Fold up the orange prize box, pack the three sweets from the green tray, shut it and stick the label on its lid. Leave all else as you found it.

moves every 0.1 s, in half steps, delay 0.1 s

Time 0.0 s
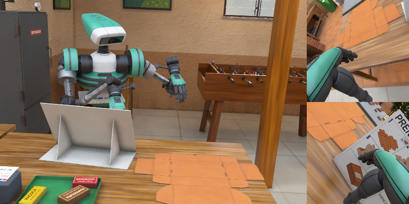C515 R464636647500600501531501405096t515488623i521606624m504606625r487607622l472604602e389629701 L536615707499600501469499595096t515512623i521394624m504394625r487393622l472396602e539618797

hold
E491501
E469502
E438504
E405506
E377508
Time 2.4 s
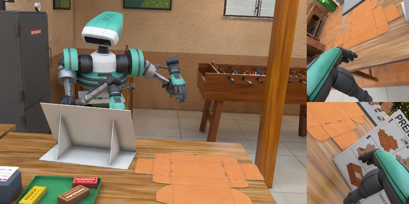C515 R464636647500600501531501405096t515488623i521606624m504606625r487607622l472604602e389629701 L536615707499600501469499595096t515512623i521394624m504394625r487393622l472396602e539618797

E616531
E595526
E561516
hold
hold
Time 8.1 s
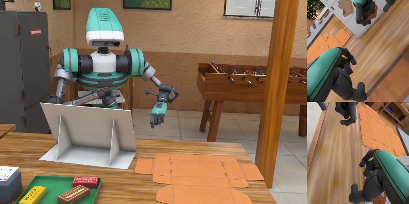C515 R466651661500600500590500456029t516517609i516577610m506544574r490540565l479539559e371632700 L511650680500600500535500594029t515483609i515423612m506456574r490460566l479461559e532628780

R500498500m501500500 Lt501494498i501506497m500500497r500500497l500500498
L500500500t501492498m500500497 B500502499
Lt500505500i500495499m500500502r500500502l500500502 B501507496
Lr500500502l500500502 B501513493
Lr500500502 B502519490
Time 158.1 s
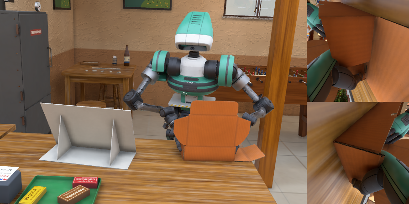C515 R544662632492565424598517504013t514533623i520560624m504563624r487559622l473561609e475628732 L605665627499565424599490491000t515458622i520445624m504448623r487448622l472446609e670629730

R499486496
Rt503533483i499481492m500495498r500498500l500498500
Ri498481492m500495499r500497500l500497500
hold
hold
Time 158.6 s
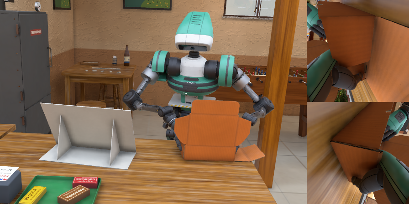C515 R543660632494564424599511501005t516537623i524557624m505557622r487558622l473560609e474628734 L605665626499565424599490490000t516458622i520445625m504448622r487448622l472446609e670629730

Rm500496498
hold
hold
R500512500t501530485i495484493m500497499
R502522499t500523490i495487495m500499500
R504526501500498506500t499517493i496490496m500501500
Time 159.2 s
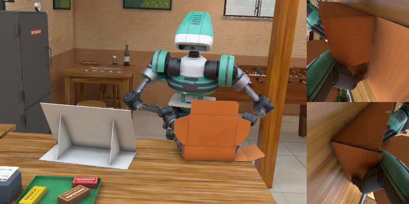C515 R543662632494564424599511501005t516537623i523557624m505557623r487556622l473559609e474628734 L605665626499565424599490490000t516458622i520445624m504448622r487448622l472446609e670629730

R504530499498498517500t499513495i499493497
R504530499t500511496i500495498m500502500
Rt502510497i500496499m500502501
R501528498499498502500t502509498i500497500 Lt503473486
Rt502508498i500498499m500502501
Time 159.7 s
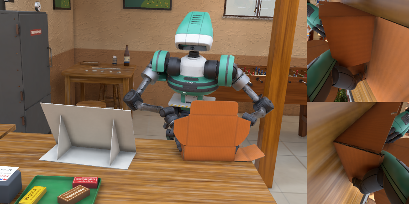C515 R543662632491564424598517502007t514535623i521556624m505559623r487556622l473559609e475628733 L605665627499565424599490490000t516458622i520445624m504448622r487448622l472446609e670629730

Rt502508498i500498499
Rt502507498i500499499
R501522498t502511497i500497499m500499500
R499506498496502493500t504523491i500491497m500496499
R499488498496502485500t506535483i499484493m500492497
R499486498t505535482i499483492
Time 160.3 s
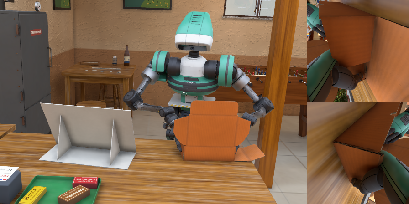C515 R543662632492565425599515503008t514535623i521556624m505559624r487556622l473559609e474628733 L605665626499565424599490490000t515458622i520445624m504448622r487448622l472446609e670629730

R501490498495500495500t504535482i499482492m500494498r500498500l499498500
Ri500481492 L498516501
Rt503532484i501483493m500495498
Rt501525489i501487495m500498499l500499500
Rt501527488m500497499r501496498
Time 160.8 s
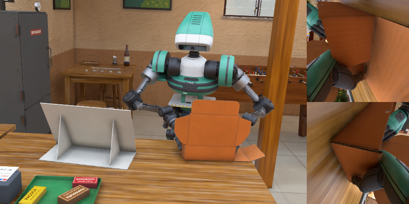C515 R543660632494565424599511501003t516537623i521555624m504555623r487555622l472557609e474628734 L605665626499565424599490490000t516458622i520445625m504448622r487448622l472446609e670629730

Rt500530485i498485493m500496498r501495498 Li500522489
Rt500529486m500496498r501496498
R502502499t499522491i500489496m500498499r500498499
R500512500498498494500t497517493i498492497m501500500r500499500
R500524500499498490500t497516494i498493497m500501500
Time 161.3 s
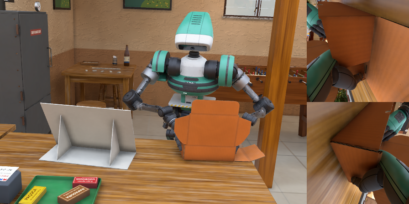C515 R543660632494564424599511501004t517537624i522555624m504555623r488554621l472556609e474628734 L605665626499565424599490490000t516458622i519445624m504449622r487448622l472446609e670629730

R500528500499498488500t496515494i499494497
R498534499499498490500t497514495i500495498
R498536499500496494500t501513496i500497499m500501501
Rt501510498i500498500
Rt501504499i500499500m500501500
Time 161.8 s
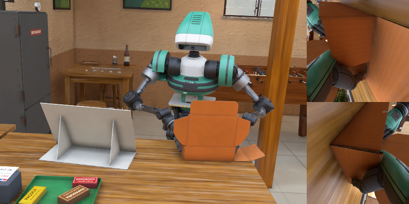C515 R544662632498566425600503500006t514534624i521553624m504556623r488554622l472556609e474629735 L605665627499565424599490490000t515458622i519445624m504448623r487448622l472446609e670629730

Rt501500500i500501500m500500499r500501500l500501500
R495534497494496500500t501500499i500502499m500501499r500502500l500502500
Rt501500499i500503500m500502500r500503500l500503500
Rt501500499i500503500m500503500r500503500l500503500
Rm500501500
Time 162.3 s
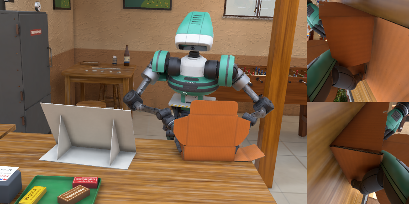C515 R544663632499567425600503501012t513530624i521555623m504558623r488555621l472558609e474629735 L605665627499565424599490490000t515458622i519445624m504448623r487448622l472446609e670629730

R493530498492496502500t502501500
hold
Rt502502500
hold
Rt501503499
R493536498 Lt503474487
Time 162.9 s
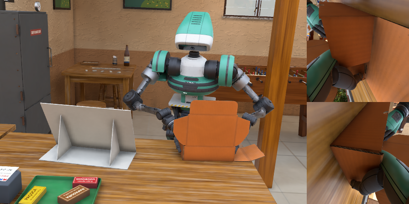C515 R544663632499567425600504502014t515529624i521558624m504559623r488557621l472560609e474629734 L605665627499565424599490490000t515458622i519445624m504448623r487448622l472446609e670629730

R493538498
R493540498t501503499
Rt501504499
hold
R495538497491498498500
hold
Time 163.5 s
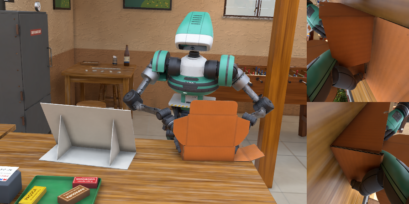C515 R544663632499567426600504502014t515529624i521558624m504559623r488558621l472560609e474629734 L605665627499565424599490490000t515458622i519445624m504448623r487448622l472446609e670629730

Rt501505500
Rt501502500i500502501m500502502r500503500l500503500
Rt501505499i500503501m500503502r499500500l500499500
Rt502515496i500497500m500500501r500499500l500499500
Rt503525492i499491497m500496499
Rt503528490i499489496m500495498
Ri499492497m500495498l500499500
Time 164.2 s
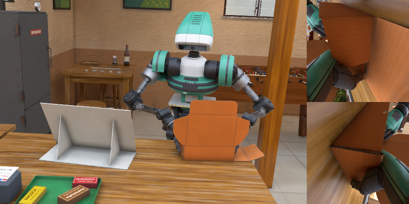C515 R544663632499567426600503501011t515531624i521555624m504560624r488557621l473560609e474629734 L605665627499565424599490490000t515458622i519445624m504448623r487448622l472446609e670629730

R498538501r500498500l500498500
Rt505532485i500489495m500496498
Rt505535483i500487494r500499500
Rt505536481i500486493m500496498
Rt505537481
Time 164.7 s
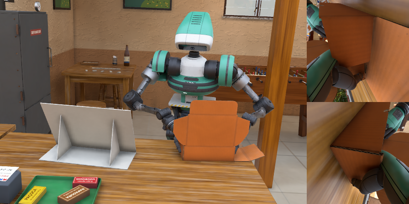C515 R543663632497567426600504500006t515534623i521554623m504555622r488556621l473558609e474629734 L605665627499565424599490490000t515458622i519445624m504448623r487448622l472446609e670629730

hold
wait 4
R501530502
R499522502
R499514502
R499508502i498487494
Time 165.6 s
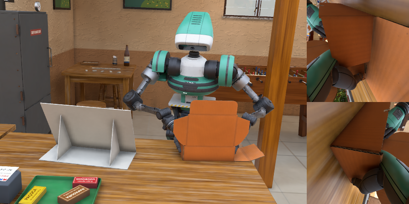C515 R543663632497567426600504499004t515535623i522553623m504554622r488556621l473558609e474629734 L605665627499565424599490490000t515458622i519445624m504448623r487448622l472446609e670629730

Rt505535482
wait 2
Rm501496498
R501514502
R499520502
R499526502
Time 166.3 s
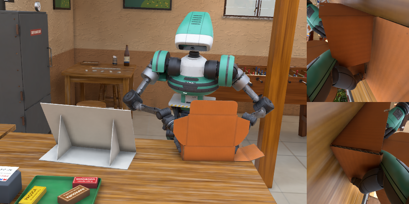C515 R543663632497567426600504499004t516535623i522554623m505555622r488556621l473558609e474629735 L605665627499565424599490490000t515458622i519445624m504448622r487448622l472446609e670629730

R499532502 Lt502475488
R499538502
R499542502
R499542502
hold
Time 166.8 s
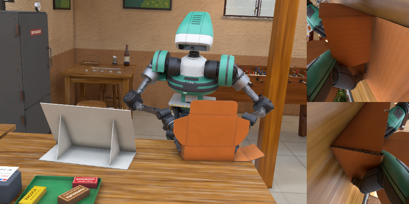C515 R543663632496567426600504499004t515535623i522553623m505555622r488556621l473558609e474629734 L605665627499565424599490490000t515458622i519445624m504448623r487448622l472446609e670629730

hold
hold
hold
R498544501t505529486i498490495m500498499 L499514496502500499500
Rt504525489i499492497m500499500
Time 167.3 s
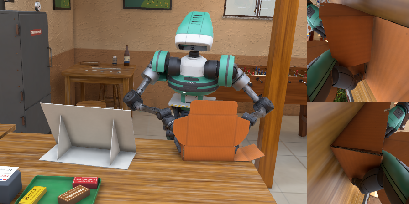C515 R543663632496567426600504499004t514535623i522554623m505555622r488556621l473558609e474629734 L605665627499565424599490490000t515458622i519445624m504448623r487448622l472446609e670629730

R498546501t504522491i499494498m500500501
R498548501t504520492i500495498
Rt503519493i499496498m500501500
Rt503518494
Rt503517494i500497499
Rt504517494
Rt504516495m500501501
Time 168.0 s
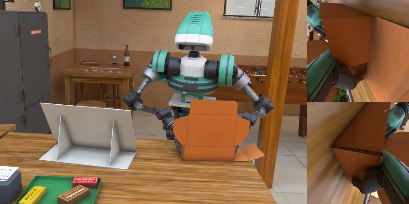C515 R543663632497568427600504499006t513534623i520554623m505556623r488556621l473558609e474629734 L605665627499565424599490490000t515458622i519445624m504448623r487448622l472446609e670629730

Ri500498499
hold
Rt503516495
hold
Rt503514496i500499500
R496550501t503512496m500501500
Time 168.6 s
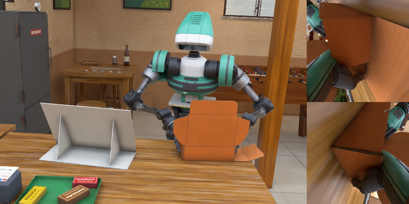C515 R543663632497568427600504499007t513533624i521554623m505557624r488556621l473558609e474629734 L605665627499565424599490490000t515458622i519445624m504448623r487448622l472446609e670629730

R496552501t503511497i500500501
Rt503510497i500501500
R496552501t503509497i500501500m499501500
Rt503509498
Rt503509498
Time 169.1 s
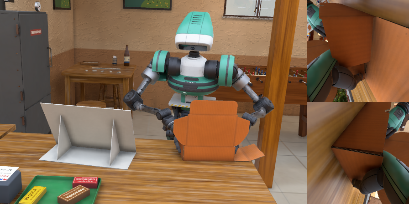C515 R543664632497568427600504499009t513533624i521555624m504558624r488556621l473558609e475629734 L605665627499565424599490490000t515458622i519445624m504448623r487448622l472446609e670629730

Rt503509498i500501500
Rt503509498m500501501
Rt503509498
hold
Rt503509498
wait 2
Rt503509498
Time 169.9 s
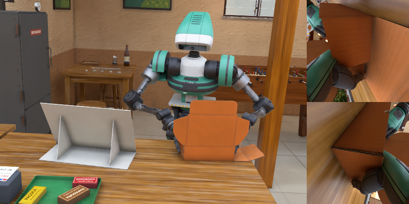C515 R543664632498568427600503500011t513532624i521556624m504559625r488556621l473558609e474629734 L605665627499565424599490490000t515458622i519445624m504448623r487448622l472446609e670629730

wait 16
R496540501
R496532501t503506499i500501501
R498524501t503505499i500502501m500501500r500501500l500501500
R498514501t502501500i500505502m500503501r500506500l500506500 L499514496
R497504505t502499500i500507501m500504501r500508500l500508500
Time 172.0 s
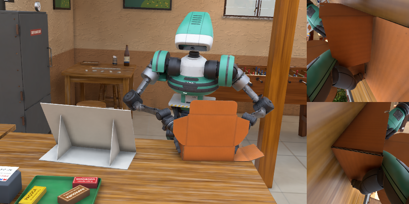C515 R543664632498568426600504501013t514531624i521557624m504560625r488556621l473558609e474629734 L605665627499565424599490490000t515458622i519445624m504448623r487448622l472446609e670629730

R498494507l500507500
R497480513t501496500i500506500m500505500r500507500l500507500
R497466521t500498500i500502500m500502500r500502500l500502500
R498454532t500494500i500506500m500506500r500506500l500506500
R499448542t500499500i500502500m500502500r500502500l500502500
